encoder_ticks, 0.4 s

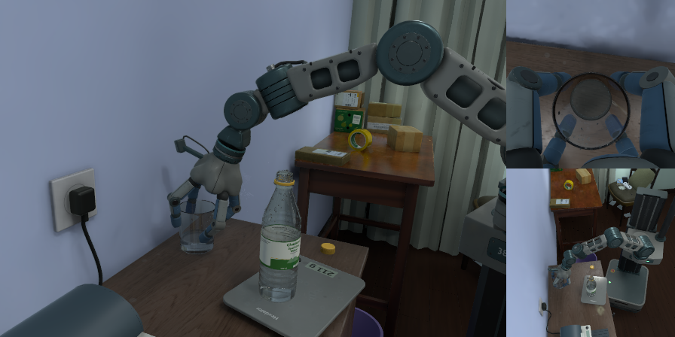R joints -7 67 51 69 -1 38 134, 524 -489 64, 20 -32 -93, -95 18 -27, 71, tips 0 -45 157, 46 0 157, 0 45 157, -45 0 157. Torso joints 568. Camera 962 142 404, -66 -70 -28, -74 67 4
1970,2809,2626,2832,2036,2484,3571,71,0,-45,157,46,0,157,0,45,157,-45,0,157,568

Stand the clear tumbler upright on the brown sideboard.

1953,2829,2644,2815,2036,2483,3570,57,0,-29,152,20,2,149,-1,19,149,-20,2,149,569
